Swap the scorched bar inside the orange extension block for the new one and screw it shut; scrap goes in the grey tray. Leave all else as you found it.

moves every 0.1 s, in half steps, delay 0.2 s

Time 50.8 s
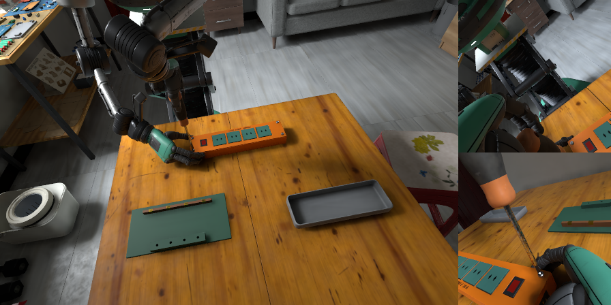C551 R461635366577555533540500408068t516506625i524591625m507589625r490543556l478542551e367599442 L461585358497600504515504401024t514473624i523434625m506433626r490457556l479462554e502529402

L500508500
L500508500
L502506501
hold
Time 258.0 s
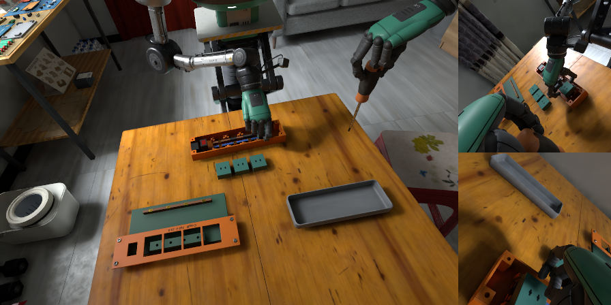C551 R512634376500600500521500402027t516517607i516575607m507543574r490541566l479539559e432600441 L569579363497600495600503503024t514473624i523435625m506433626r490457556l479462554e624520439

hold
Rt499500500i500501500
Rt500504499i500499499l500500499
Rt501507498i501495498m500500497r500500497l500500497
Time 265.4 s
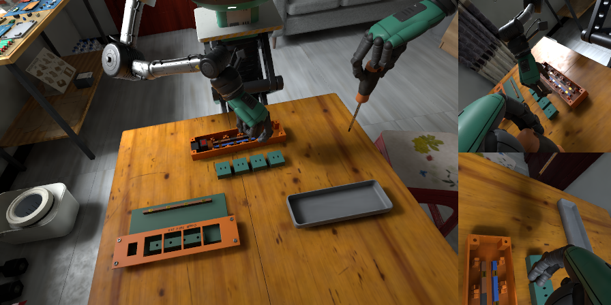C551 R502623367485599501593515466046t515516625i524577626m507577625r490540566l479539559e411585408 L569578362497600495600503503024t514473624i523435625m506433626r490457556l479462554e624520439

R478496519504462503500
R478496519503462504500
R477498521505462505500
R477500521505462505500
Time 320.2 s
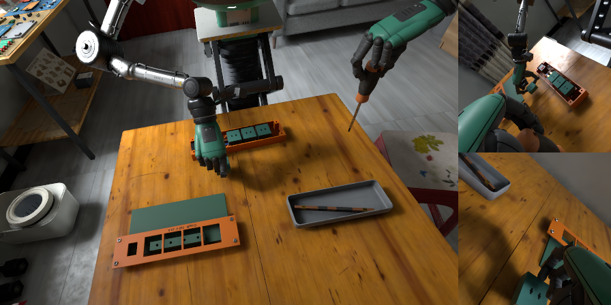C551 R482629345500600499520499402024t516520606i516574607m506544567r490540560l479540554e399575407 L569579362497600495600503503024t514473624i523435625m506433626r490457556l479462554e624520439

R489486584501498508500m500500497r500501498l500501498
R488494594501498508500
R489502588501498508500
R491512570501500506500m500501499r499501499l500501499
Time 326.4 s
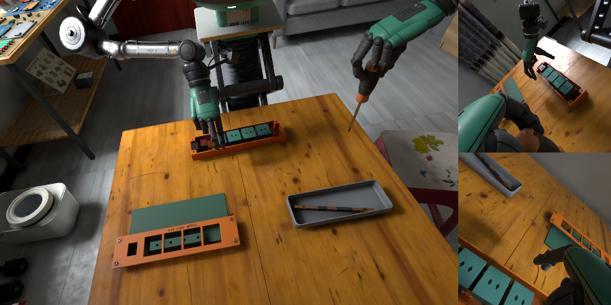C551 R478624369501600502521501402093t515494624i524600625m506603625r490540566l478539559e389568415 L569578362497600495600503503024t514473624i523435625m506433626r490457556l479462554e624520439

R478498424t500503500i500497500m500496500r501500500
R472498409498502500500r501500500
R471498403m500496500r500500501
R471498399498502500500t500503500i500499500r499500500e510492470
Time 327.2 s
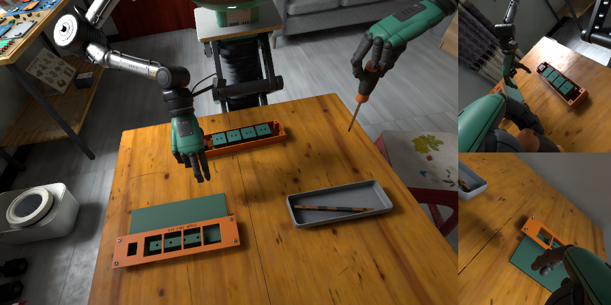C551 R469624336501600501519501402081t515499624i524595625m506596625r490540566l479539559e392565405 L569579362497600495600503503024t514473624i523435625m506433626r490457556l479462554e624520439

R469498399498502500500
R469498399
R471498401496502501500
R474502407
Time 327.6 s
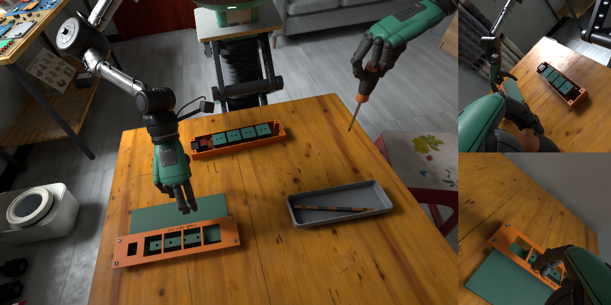C551 R463624315500600501519501402082t515499624i524596625m506595625r490540566l479539559e398566398 L569578362497600495600503503024t514473624i523435625m506433626r490457556l479462554e624520439

R475508415498502500500
R482522440
R490534469
R497530492
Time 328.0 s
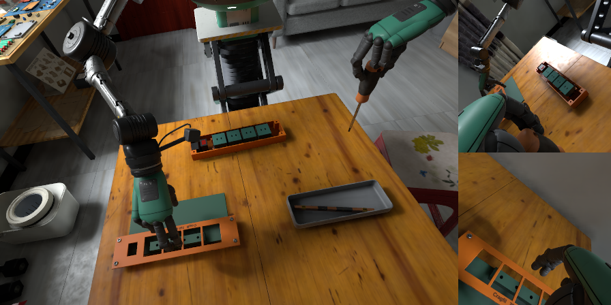C551 R457625296500600501518501402082t515499624i524596625m506595625r490540566l479539559e407566391 L569579362497600495600503503024t514473624i523435625m506433626r490457556l479462554e624520439

R500514500
hold
hold
R498514500
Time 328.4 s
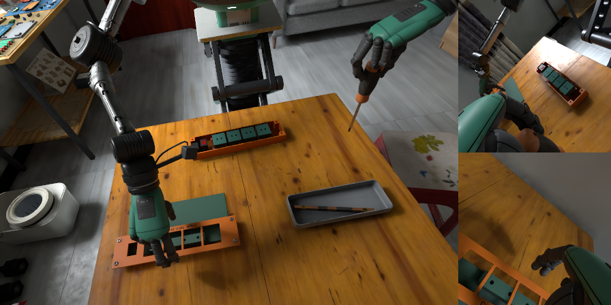C551 R457629294500600500518500402082t515499624i524596625m506595625r490540566l479539559e409567390 L569578362497600495600503503024t514473624i523435625m506433626r490457556l479462554e624520439

R498528500502502502500e507500495
R498530502e509502495
R500520500
R500512500
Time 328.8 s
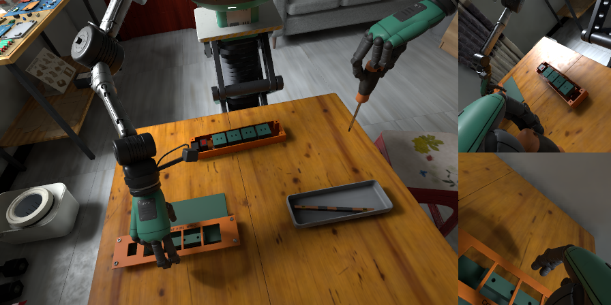C551 R457633295499600501517501401082t515499624i524596625m506595625r490540566l479539559e410568390 L569579362497600495600503503024t514473624i523435625m506433626r490457556l479462554e624520439

hold
hold
hold
Rt500505500i500495500m500495500
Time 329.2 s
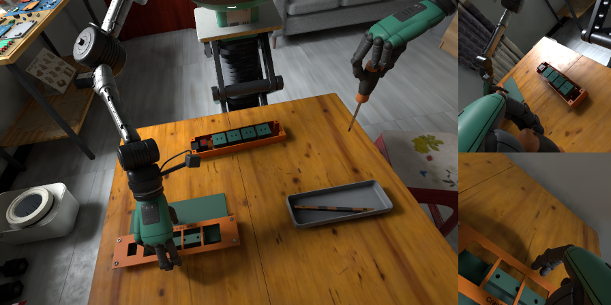C551 R457635294499600501517501401082t515499624i524596625m506595625r490540566l479539559e410568390 L569579362497600495600503503024t514473624i523435625m506433626r490457556l479462554e624520439

hold
Rt500505500i500495500m500495500
Rt500505500i500495500m500495500
Rt500505500i500495500m500495500
Rt500501500i500499500m500499500
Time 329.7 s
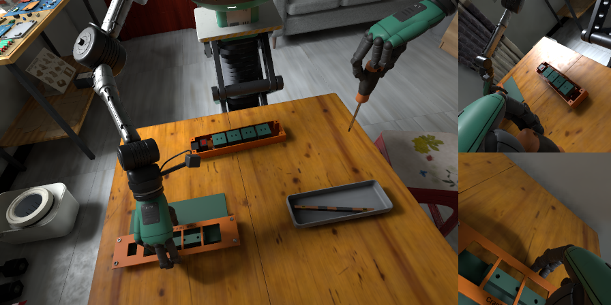C551 R457635294499600501517501401069t515504624i524588625m506589625r490540566l479539559e410568390 L569579362497600495600503503024t514473624i523435625m506433626r490457556l479462554e624520439

Rt500508500i500498500m500497499r500500499
Rt500515500i499494500m500494499r500500497l501501498
Rt501519499i499492500m500492499
Rr500500497l501501497
R500488500t501519499i500490500m500490499r500500497
R500472502l500500498
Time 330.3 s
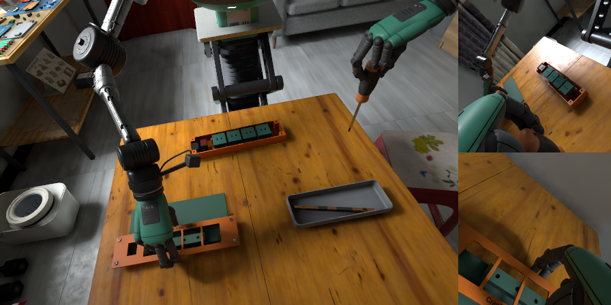C551 R457635294499600501517501401067t515506624i523588625m506589625r490540563l479540556e410568390 L569579362497600495600503503024t514473624i523435625m506433626r490457556l479462554e624520439

R501454504498500500500r500500497l500500498
R503446510498500498500
R512452531r500501497l500501498
R528470559500498498500
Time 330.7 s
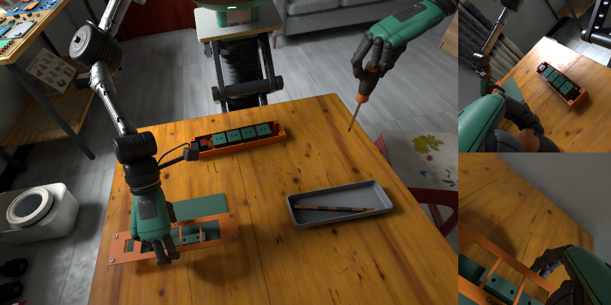C551 R457626296500600500517500401067t515506624i524588625m506588625r490540560l479540554e407566391 L569579362497600495600503503024t514473624i523435625m506433626r490457556l479462554e624520439

R537486582i499490500r500501498l500501498
R542494591502498500500
R543498595
R543500595502498500500r500501499l500501499e475502527
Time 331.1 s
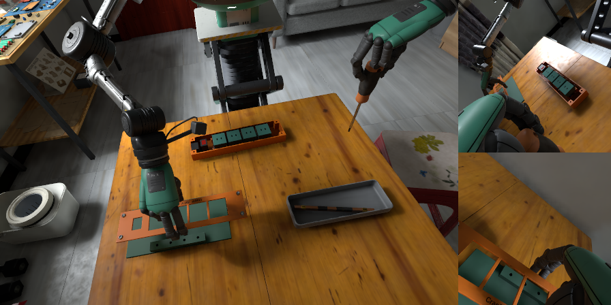C551 R465623312500600500518500402067t515506624i524588625m506588625r490541557l478541552e400567397 L569579362497600495600503503024t514473624i523435625m506433626r490457556l479462554e624520439

R543500595502498500500e479502523
R543500595e485504522
R543500595502498500500r500501499
R542498593502498500500
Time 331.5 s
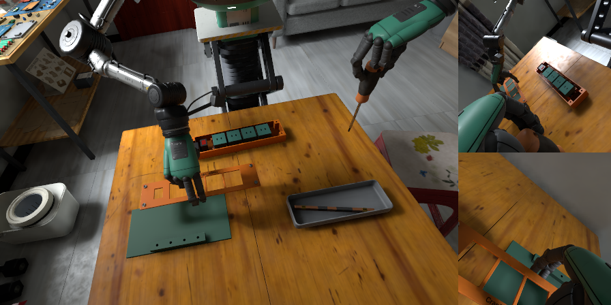C551 R472623329501600500518500402067t515506624i524588625m506588625r490542557l478542551e396568402 L569579362497600495600503503024t514473624i523435625m506433626r490457556l479462554e624520439

R543500595
R545500595502498500500
R542498593502498500500
R542498593
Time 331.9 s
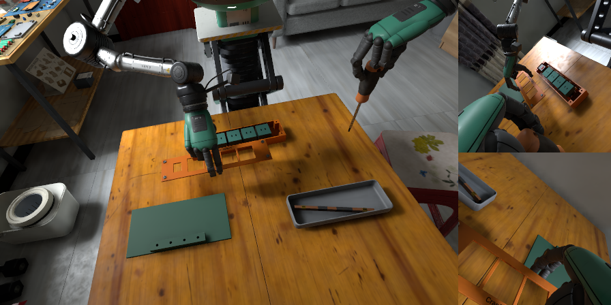C551 R482623350501600500519500402067t515506624i524588625m506588625r490543556l478542551e396571406 L569579362497600495600503503024t514473624i523435625m506433626r490457556l479462554e624520439

R542500591502498500500e515524510
R540502590
R531512571
R520528544
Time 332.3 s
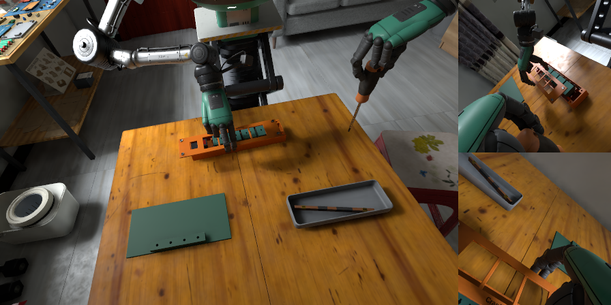C551 R490623369502600501520500402067t515506624i524588625m506588625r490543556l478542551e399576409 L569579362497600495600503503024t514473624i523435625m506433626r490457556l479462554e624520439

R508532517
R501518506502498500500
hold
hold
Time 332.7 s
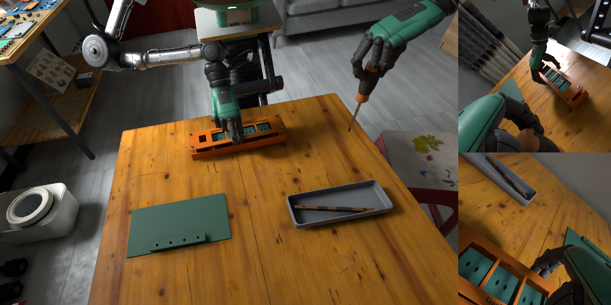C551 R492628372501600501520501402067t515506624i524588625m506588625r490543556l478542551e401579412 L569579362497600495600503503024t514473624i523435625m506433626r490457556l479462554e624520439

hold
hold
R500506498499502496500
R500510498501502494500
R500510500
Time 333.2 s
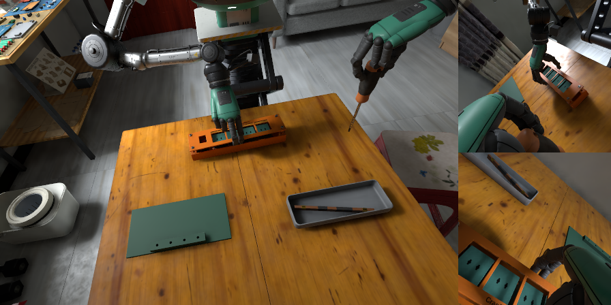C551 R492628372503600502520501402067t515506624i524588625m506588625r490543556l478542551e400579412 L569579362497600495600503503024t514473624i523435625m506433626r490457556l479462554e624520439

R502504500499500496500
R502502500
R500502500
hold
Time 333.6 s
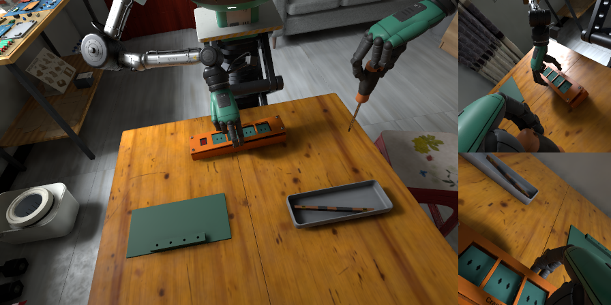C551 R492630372505600502520501402067t515506624i524588625m506588625r490543556l478542551e399579413 L569579362497600495600503503024t514473624i523435625m506433626r490457556l479462554e624520439

hold
hold
R500500502498500502500
hold
R500502502
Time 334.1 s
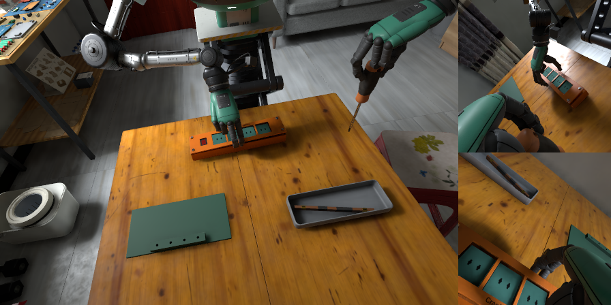C551 R492630372505600501520500402067t515506624i524588625m506588625r490543556l478542551e399579413 L569579362497600495600503503024t514473624i523435625m506433626r490457556l479462554e624520439

hold
hold
R500500500
hold
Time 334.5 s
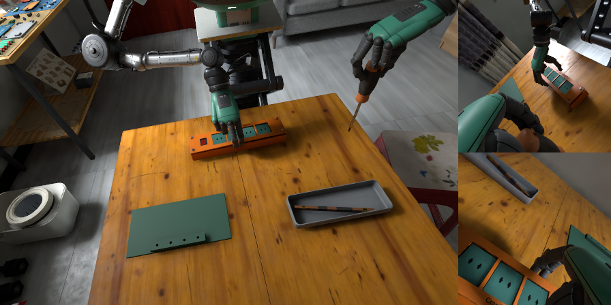C551 R492630372504600501520500402067t515506624i524588625m506588625r490543556l478542551e400579413 L569579362497600495600503503024t514473624i523435625m506433626r490457556l479462554e624520439

hold
hold
R500500500498500500500
R500502502498500502500
R500502502498500502500
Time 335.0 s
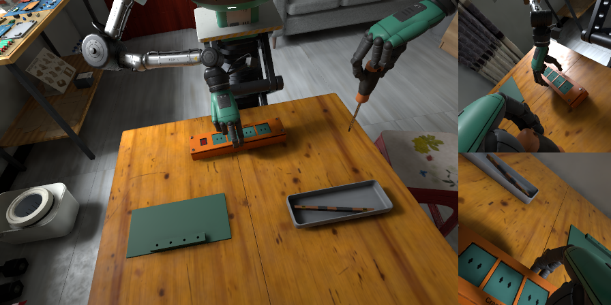C551 R492630372504600500520500402067t515506624i524588625m506588625r490543556l478542551e400579413 L569579362497600495600503503024t514473624i523435625m506433626r490457556l479462554e624520439

R500502500
hold
hold
hold
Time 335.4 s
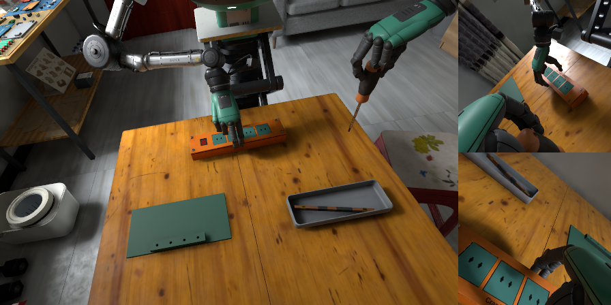C551 R492631372503600500520499402067t515506624i524588625m506588625r490543556l478542551e400580413 L569578362497600495600503503024t514473624i523435625m506433626r490457556l479462554e624520439

R500500500
hold
R500502500
hold
R500502502
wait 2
Rt501509500i500495500m500495500
Rt501500500i500499500m500499500
Rt500499500i500501500m500501500
Rt500499500i500502500m500502500
R500500500t500499500i500502500m500502500
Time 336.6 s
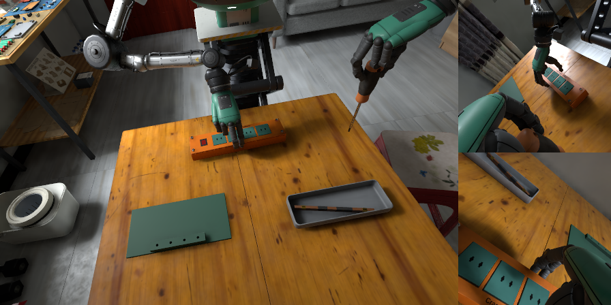C551 R492631372503600500520499402070t515504624i524589625m506589625r490543556l478542551e400580413 L569579362497600495600503503024t514473624i523435625m506433626r490457556l479462554e624520439

Rt500498500i500503500m500503500
Rt500494500i500505500m500505500r500500503l501498502
Rr500499504l500499503
Rr500498507l501498505
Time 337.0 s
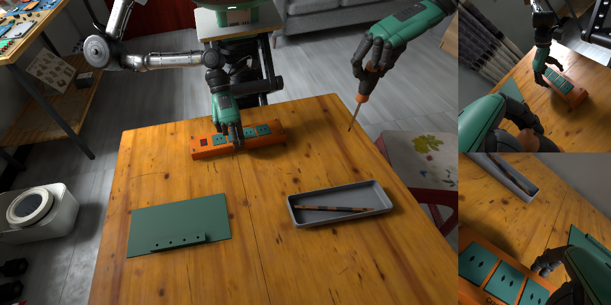C551 R492632372503600500520499402076t515501624i524593625m506593625r490543557l478542551e400580413 L569579362497600495600503503024t514473624i523435625m506433626r490457556l479462554e624520439

Rl500499504
R500490500r500501503
R500476500500500502500r500500502l500500502
R500462500501500504500r500500502
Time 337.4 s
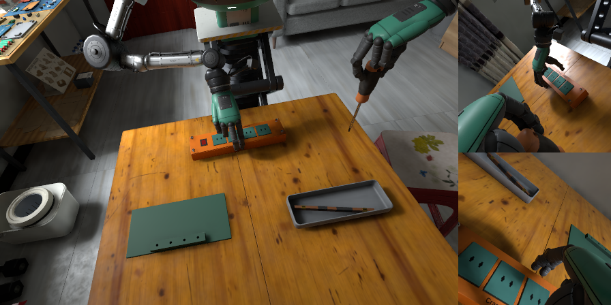C551 R492631372503600500520499402082t515498624i524595625m506595625r490541563l478540557e400580413 L569579362497600495600503503024t514473624i523435625m506433626r490457556l479462554e624520439

R500458500501498506500l501500502
R500466500r500499501e506494483
R500482500r500499501
Rl500499501
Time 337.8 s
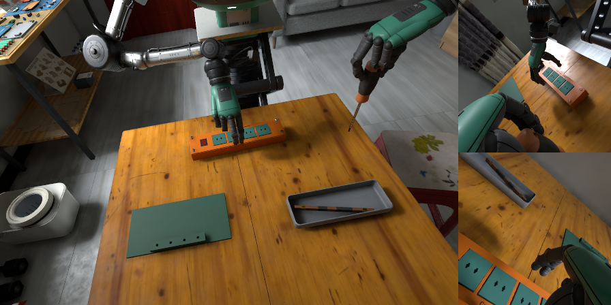C551 R492624372500600500521500402082t515498624i524595625m506595625r490541565l479540559e401579411 L569579362497600495600503503024t514473624i523435625m506433626r490457556l479462554e624520439

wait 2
B499499500
B497493500
B493485500
B489476500
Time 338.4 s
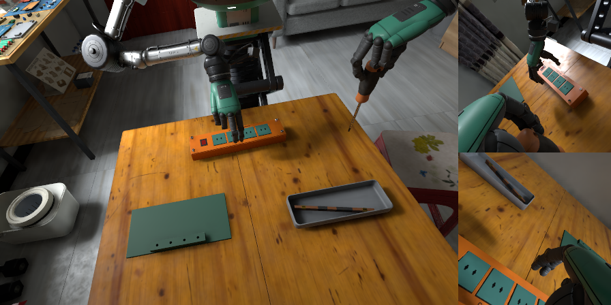C551 R491623373500600500521500402082t515498624i524595625m506595625r490540566l479539560e400579411 L569579363497600495600503503024t514473624i523435625m506433626r490457556l479462554e623520439

B485468500
B482461500
B479456500
B477453500
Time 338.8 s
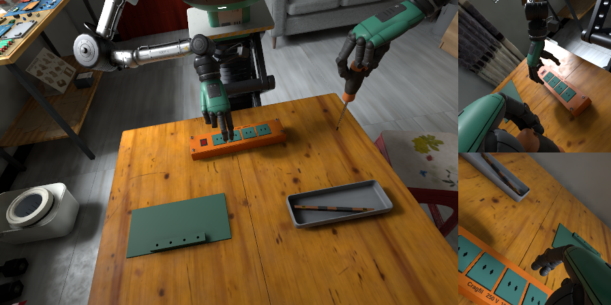C551 R480623376500600500521500402082t515498624i524595625m506595625r490540566l479539560e387579414 L558579366497600495600503503024t514473624i523435625m506433626r490457556l479462554e610520443

B476450500
B476449500
B476449500
B477451500
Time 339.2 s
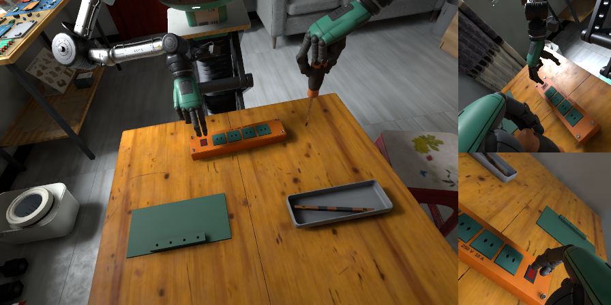C551 R460623382500600500521500402082t515498624i524595625m506595625r490540566l479539560e366579421 L537579372497600495600503503024t514473624i523435625m506433626r490457556l479462554e589520449

B478455500
B481460500
B484467500
B488474500
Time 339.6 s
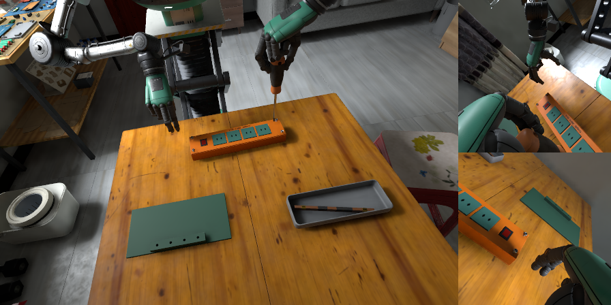C551 R439623388501600500521500402082t515498624i524595625m506595625r490540566l479539560e346579427 L516578378497600495600503503024t514473624i523435625m506433626r490457556l479462554e569520455

B491482500
B496491500
hold
hold
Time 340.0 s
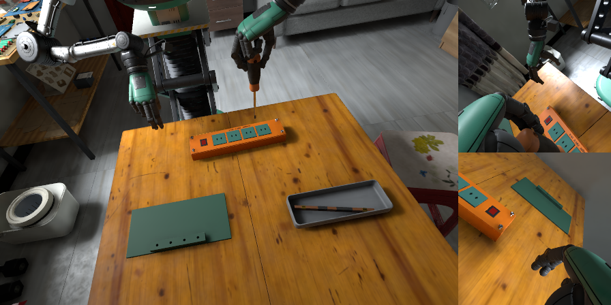C551 R428623391501600500521500402082t515498624i524595625m506595625r490540566l479539560e338579429 L505578381497600495600503503024t514473624i523435625m506433626r490457556l479462554e561520458

hold
hold
hold
hold
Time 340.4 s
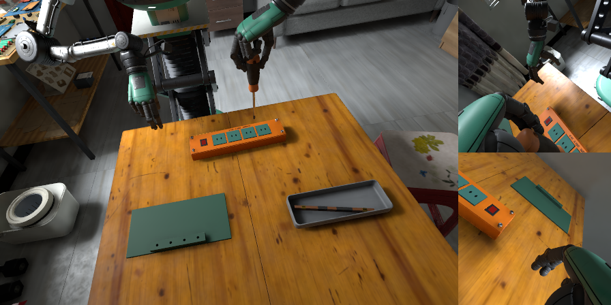C551 R429623391500600500521500402082t515498624i524595625m506595625r490540566l479539560e338579429 L506579381497600495600503503024t514473624i523435625m506433626r490457556l479462554e561520458

hold
hold
E512496
E538489
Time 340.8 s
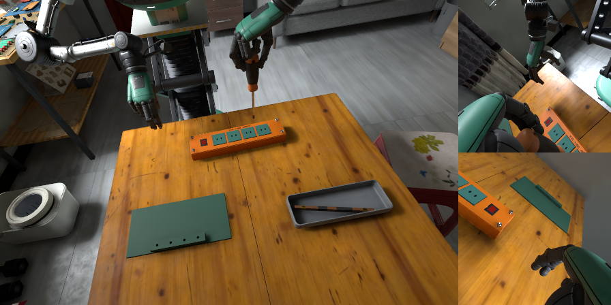C551 R429623391500600500521500402082t515498624i524595625m506595625r490540566l479539560e338579429 L506579381497600495600503503024t514473624i523435625m506433626r490457556l479462554e561520458

E571480
E596474
E602472
E585477
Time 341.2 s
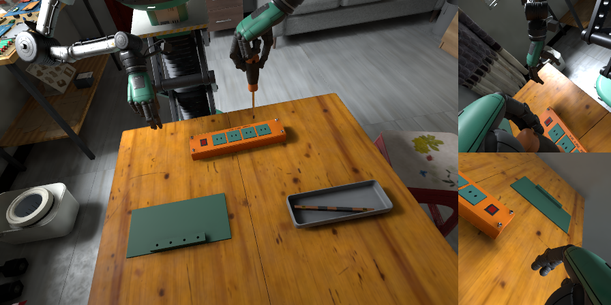C551 R429623391500600500521500402082t515498624i524595625m506595625r490540566l479539560e338579429 L506579381497600495600503503024t514473624i523435625m506433626r490457556l479462554e561520457

E554485
hold
hold
hold
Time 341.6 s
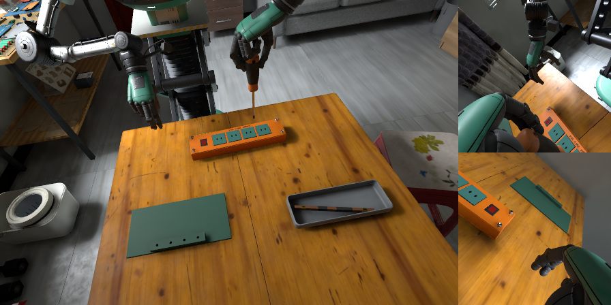C551 R429623391500600500521500402082t515498624i524595625m506595625r490540566l479539560e338579429 L506578381497600495600503503024t514473624i523435625m506433626r490457556l479462554e561520458

hold
hold
hold
R507502488504498489500t500498500i500503500m500503500 L493498497500484500500
R515504474508494475500 L483498493500466500500
